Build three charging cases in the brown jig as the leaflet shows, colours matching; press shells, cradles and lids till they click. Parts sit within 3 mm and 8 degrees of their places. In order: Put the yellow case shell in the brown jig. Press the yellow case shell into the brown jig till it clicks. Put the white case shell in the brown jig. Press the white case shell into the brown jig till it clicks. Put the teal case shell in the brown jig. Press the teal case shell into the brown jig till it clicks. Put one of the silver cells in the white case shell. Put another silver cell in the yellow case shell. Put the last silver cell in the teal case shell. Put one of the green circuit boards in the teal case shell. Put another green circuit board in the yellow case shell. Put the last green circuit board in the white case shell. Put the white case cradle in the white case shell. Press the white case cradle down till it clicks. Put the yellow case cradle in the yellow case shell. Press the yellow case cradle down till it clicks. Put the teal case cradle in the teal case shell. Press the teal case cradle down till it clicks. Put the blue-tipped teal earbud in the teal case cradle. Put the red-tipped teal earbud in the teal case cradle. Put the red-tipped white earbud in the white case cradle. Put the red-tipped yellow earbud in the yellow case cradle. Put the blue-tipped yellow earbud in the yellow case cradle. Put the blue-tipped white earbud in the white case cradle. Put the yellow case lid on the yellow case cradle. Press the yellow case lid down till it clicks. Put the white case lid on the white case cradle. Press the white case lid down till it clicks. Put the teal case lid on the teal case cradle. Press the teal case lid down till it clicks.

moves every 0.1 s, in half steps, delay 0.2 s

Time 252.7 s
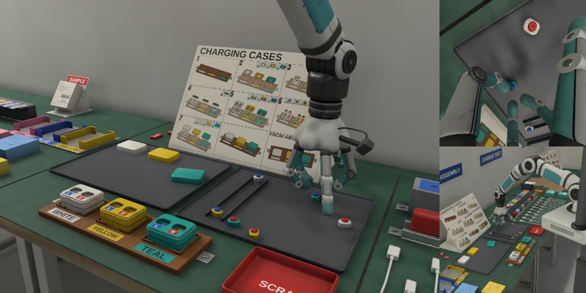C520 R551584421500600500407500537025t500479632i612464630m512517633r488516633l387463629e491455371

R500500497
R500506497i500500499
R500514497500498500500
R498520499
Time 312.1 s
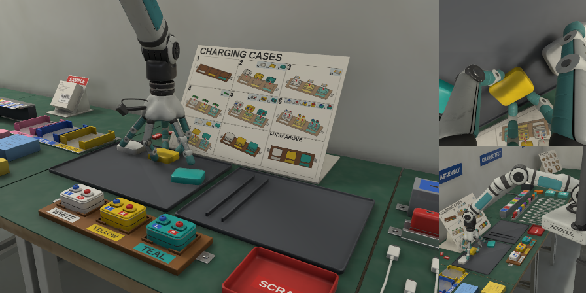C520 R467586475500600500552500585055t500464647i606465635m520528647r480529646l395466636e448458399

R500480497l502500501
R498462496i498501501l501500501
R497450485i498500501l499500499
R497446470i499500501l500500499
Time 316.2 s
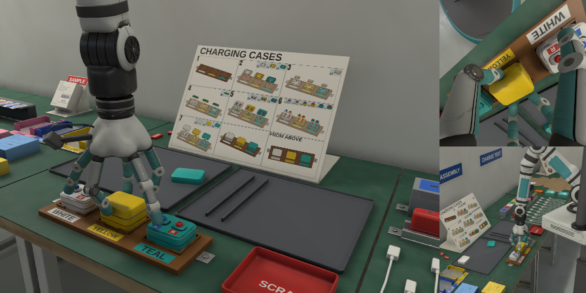C520 R461578397502600499552500585062t500460647i602467638m522531647r478531647l398467638e450417374

Ri508498494l492497494
Ri506498495l494498495
hold
Ri501500498
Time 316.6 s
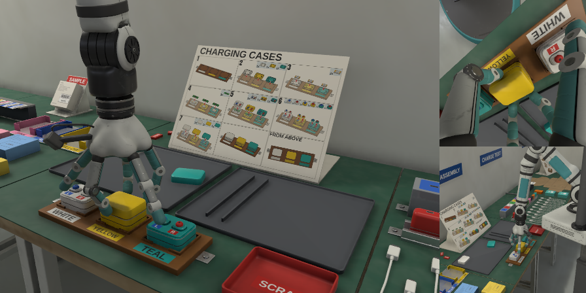C520 R461578396502600499552500585063t500461647i611464631m523532647r477532647l389464631e450417374

Ri502499498l499500499
R500496497i503499497
R500484497l499500499
R500472497t500502500i502500498m499498500r502498500
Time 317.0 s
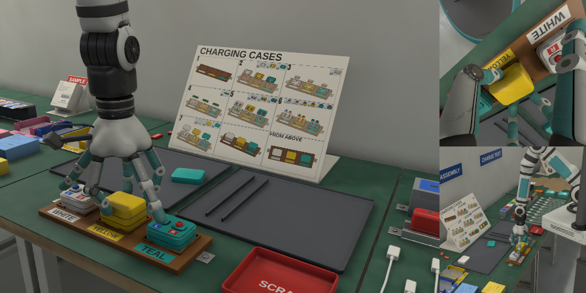C520 R461578396502600500552500585063t500461647i611464631m523532647r476532647l389464631e450417373

R498476496500502503500t500506500m496496500r504495500l498499498
R498488493t500509500m495493500r506492500
R500496494502500501500t500506500i502499498r504495500
Rt500506500m497496500r504495500
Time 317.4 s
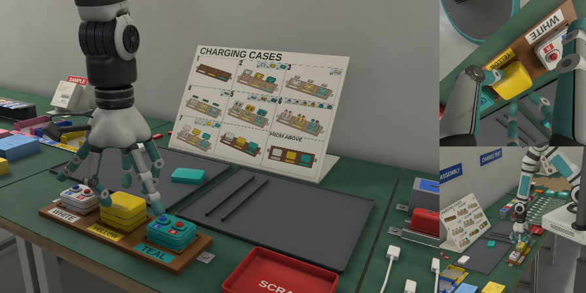C520 R461574396500600500553500585053t500466647i611464631m520528647r480528647l388464630e449413370

R498498499t500502500r501498500
Rt500509496i501500499m495493497r505492496l501500500
Rt500502500i501499498m499499500r501498500l499500499
Rt500502499m499498499r502497499l499500499
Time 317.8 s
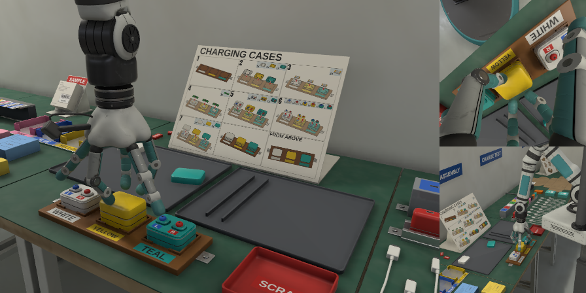C520 R461574396500600500552500585040t500473646i611464631m517523646r483523646l388464630e449413370

R500502497t500508497i499500500m495494497r505493497l500500499
R500508497t500501500i503499497m499500500r501499500l498499498
R500514497t500496502m501501501r498503501l496499496
R500518497i504499496l497499498
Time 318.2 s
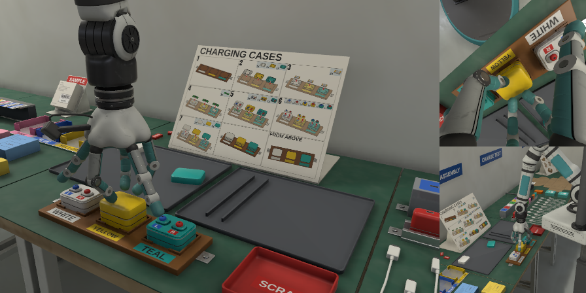C520 R461575396500600500552500585027t500479644i607465634m513519644r487517644l391465633e450414371

R500522497i504499496m502503502l496499496
R500528497t500497502r497505503l498499498
R500528497t500496502i504499496m503504503r497506503
R500524497t500497502r497505503
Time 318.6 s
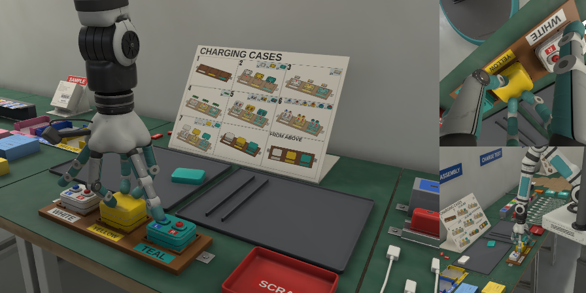C520 R461576396500600500552499585032t500475645i608465634m514519644r486518644l388464630e450415372

R500506497
R501490496t500496502
R501486496m503504502
Ri504499497r498503501
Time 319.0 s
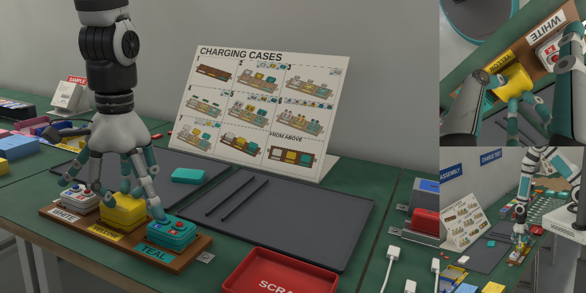C520 R461575396500600500552500585037t500473647i608465634m515521646r485521646l387463629e450415371

Rm501501500
hold
Ri503499497
R498496499
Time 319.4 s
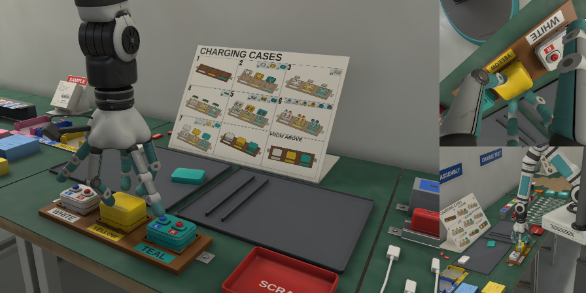C520 R461574396500600500552500585042t500471647i611464631m517523646r483523647l387463629e449414370

R499494502500498500500t500499500m501501500r499501500
R496488510500494500500t500495500m503504500r497504500
R495486524500486500500t500492500m505506500r495506500
R491486550500474500500t500490500m506508500r494508500
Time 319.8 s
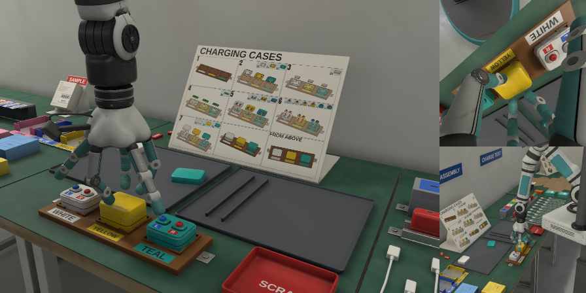C520 R460573397500600500551500586045t500470647i613463629m518525646r482525647l387463629e449413370

R485488575500462500500t500489500m507509500r494509500
R482492591500456500500t500489500m507510500r493510500
R481496598500452500500t500490500m506509500r494509500
R482498601502450501500
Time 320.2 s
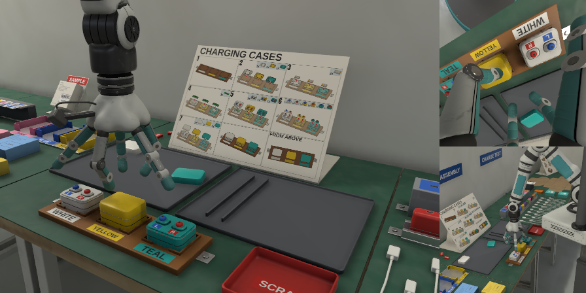C520 R458571412500600500527500596070t500456647i613463629m525535647r475535647l387463629e445415374

R480498599502448501500
R480498599500450500500
R480498602500450500500
R482498601502450501500
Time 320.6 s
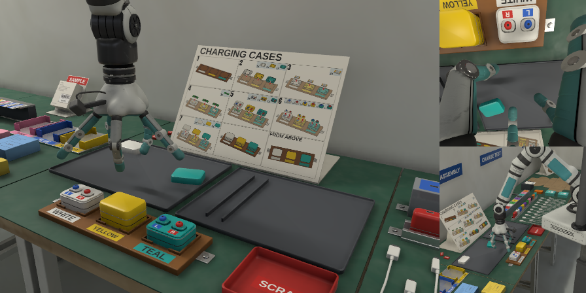C520 R453571435500600499489501599083t500450647i613463629m529540647r471540647l387463629e441422382

R480498599502450501500
R480498599503450500500
R482498601503450500500
R482500601502450501500
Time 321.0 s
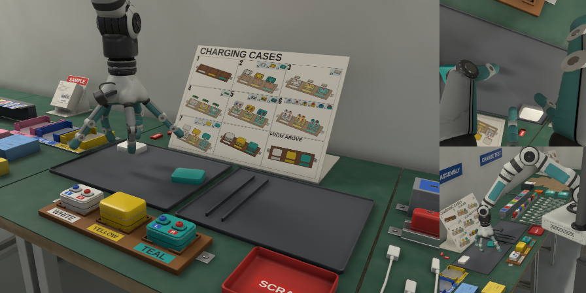C520 R449571457500600499453501588084t500450647i613463629m529540647r471540647l387463629e438432390

R480504599500450500500
R481514592501454498500
R483526583503458500500
R490538560503470500500
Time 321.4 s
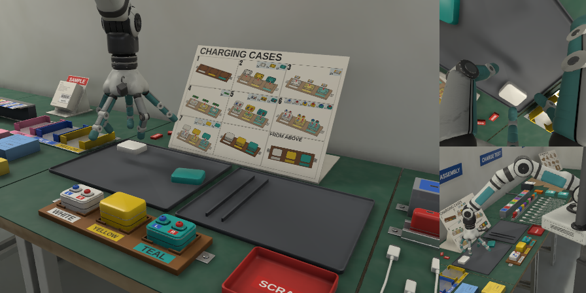C520 R445573479500600499424501565084t500450647i613463629m529540647r471540647l387463629e435448399

R493544536503482500500
R495528515503492500500
R499508502502498501500
hold
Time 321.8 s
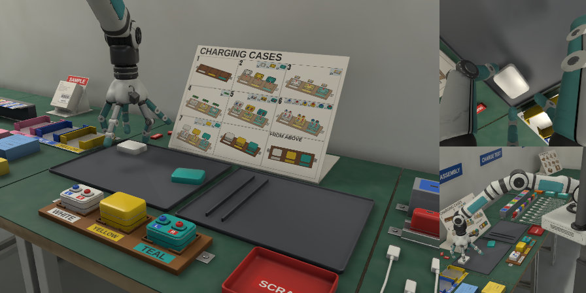C520 R443581489500600499414501551084t500450647i613463629m529540647r471540647l387463629e434463403

hold
R501506498
R501514498
R500520497
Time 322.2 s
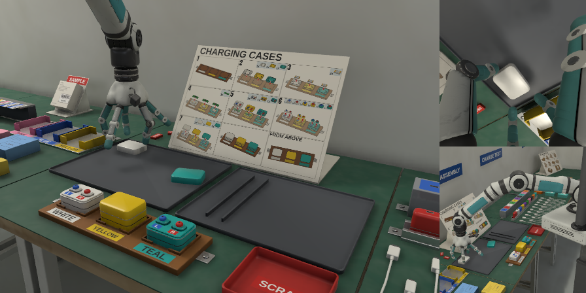C520 R443581489500600500414500551084t500450647i613463629m529540647r471540647l387463629e435464403

R500518497
R498514496
R500506497
R500500497
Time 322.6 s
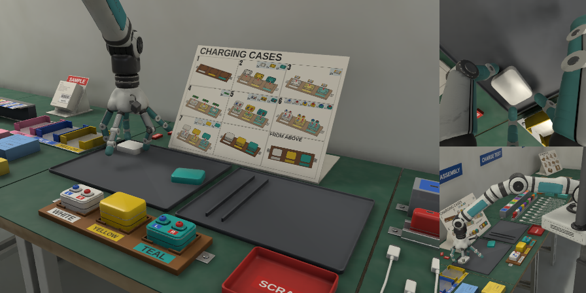C520 R443586489500600500414500552084t500450647i613463629m529540647r471540647l387463629e435467404

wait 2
Rt500502500m499499500r501498500
Rt500506500m497496500r503496500
Rr503496500
Rt500506500m497496500r503495500
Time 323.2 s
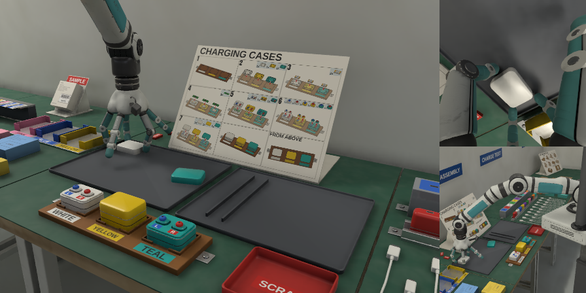C520 R444586489500600500414500552082t500451647i613463629m529540647r471540647l387463629e435467404

Rt500506500m497496500r503495500
Rt500501500m497496500r501498500
Rt500504499i499500501m499498500r502498499
Ri495501504m499498499r503497498l503501502
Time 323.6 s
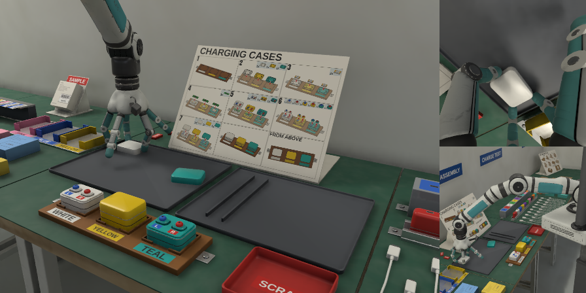C520 R444586489500600500414500552072t500457647i613463629m526536647r474536647l387463629e435467404

Rt500505498i494502505r502497499l504501504
Ri494502505l505502504
Ri494502505l506502505
hold
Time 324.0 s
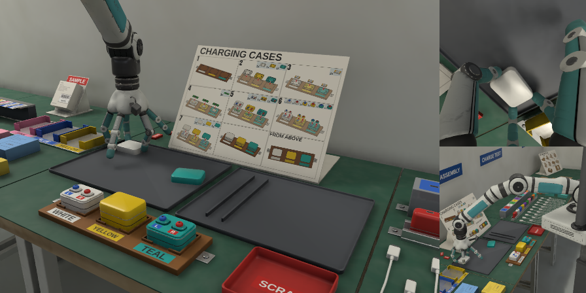C520 R444586489500600500414500552072t500457647i607465634m526536647r474536647l391464633e435467404

Ri496501503m498497499l505502504
hold
hold
hold
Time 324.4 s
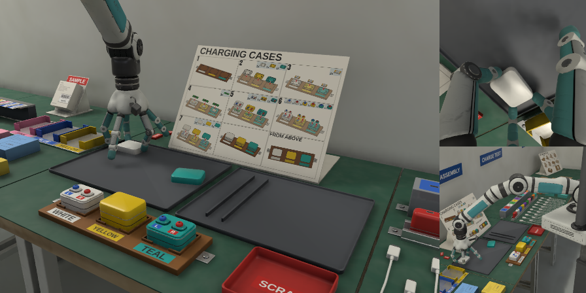C520 R444586489500600500414500552072t500457646i602466638m526536646r474536647l397467638e435467404

R500496497
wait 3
R500488497
R500474494
R499452486
R498436472
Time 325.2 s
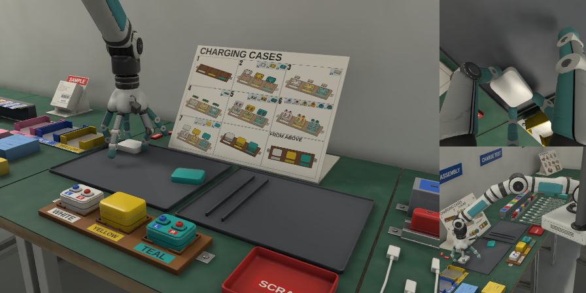C520 R444584489500600500414500552072t500457646i602466638m526536646r474536647l398467638e435465403

R496438446
R494452421
R492470406
R492484400
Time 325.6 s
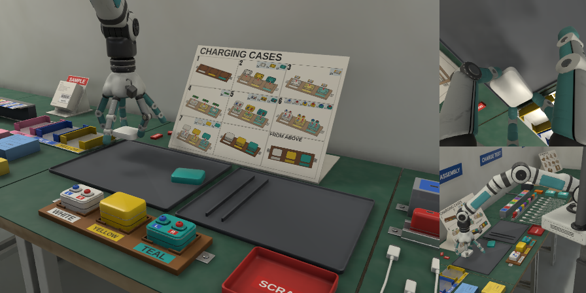C520 R443572478500600500414500552072t500457646i602466638m526536646r474536647l398467638e434446398

R491494397
R494498397
R494498397
R491498397
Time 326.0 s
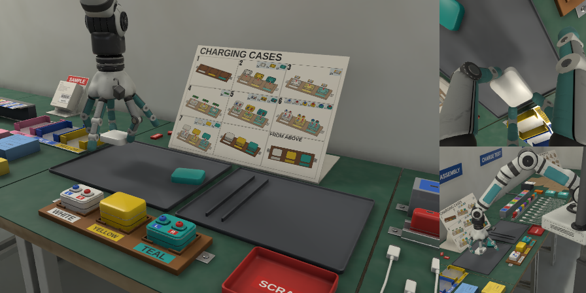C520 R441571457500600500414500552072t500457646i602466638m526536646r474536647l398467638e434431390

R491498397
R491498397
R493498398
R493500398
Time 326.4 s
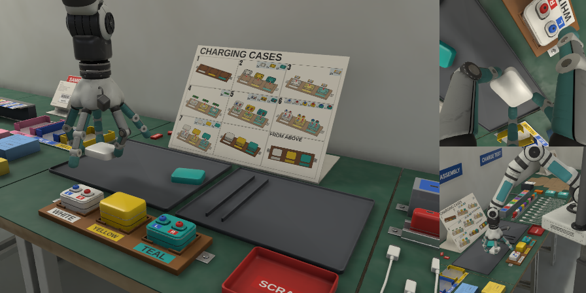C520 R439571435500600500414500552072t500457646i602466638m526536646r474536647l398467638e433421382

R493504404
R493506414
R496508438
R497508461
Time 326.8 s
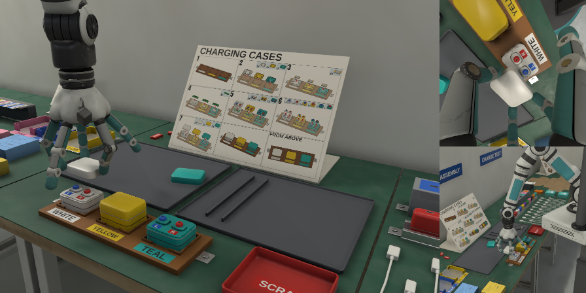C520 R438572414500600500414500552072t500457646i602466638m526536646r474536647l398467638e433415376

R500504482
hold
R500500497t500503500i499501500m497498500
hold
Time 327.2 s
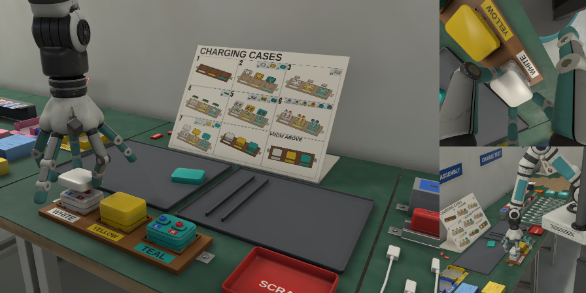C520 R438573409500600500414500552072t500457646i602466638m526536646r474536647l398467638e433414375

hold
R498506499
R498514499
R498518499
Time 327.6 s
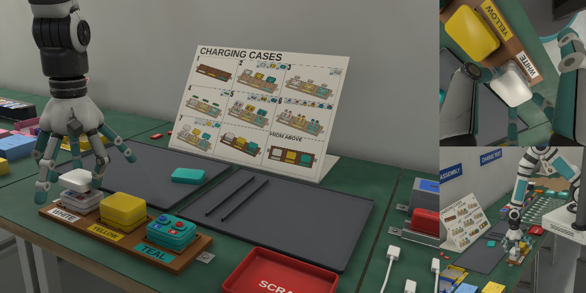C520 R437574409500600500414500552072t500457647i601467638m525536647r474536647l398467638e433415376

R500518497
R501514498t500504499m499497499r503497499
R501508498t500503499m499498499r502498499
Rt500501500m500499500r501499500
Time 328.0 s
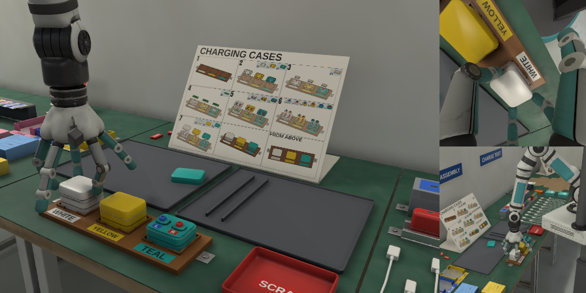C520 R437578409500600500414500552072t500457647i601467638m525536647r474536647l398467638e434418379

R500498497t500499500m500501500r499500500
Rr499501500
Rt500499500m500501500r499501500
Rt500499500m501501500r499501500
Rt500497500m502503500r498503500
Rt500497500i501500500r499502500l499500500
Ri506498496m501501500l495498496
Ri507497495l493497494
